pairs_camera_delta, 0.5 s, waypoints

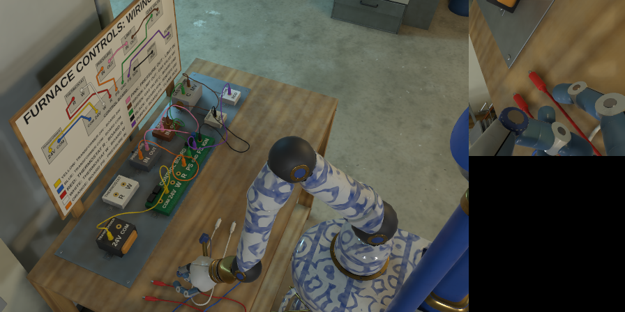R -157 334 1261, -74 26 61, 62 61 49, 24, tips 0 29 102, 13 7 146, -14 8 146. Base. Camera 2071, 1 -63 -77

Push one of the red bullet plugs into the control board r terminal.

position x=-34 y=+20 z=+15 rotation rx=+0.2 ry=+0.0 rz=-0.5 thumb thumb_x=+0 thumb_y=+0 thumb_z=+0 index index_x=+0 index_y=+0 index_z=+0 middle middle_x=+1 middle_y=+0 middle_z=-1 | base forward=+0 left=+0 turn_left=+0.0
